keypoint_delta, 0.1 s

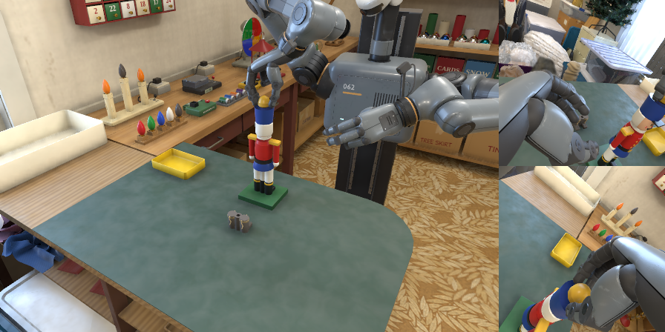R 33 313 842, 1 100 0, -84 1 55, 26, tips 17 25 124, 25 67 125, 6 68 125, -14 43 56. L 196 358 754, -66 53 54, 64 1 77, 36, tips 17 -20 123, 26 -73 125, 6 -73 124, -13 -41 66. Camera 604, -1 51 86, 100 1 0

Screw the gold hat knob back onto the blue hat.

R500499501512501514490501485t500498500i500503500m500503500r500499500 L500500501497499496503499502t500501500i500501500m500500500r500500499
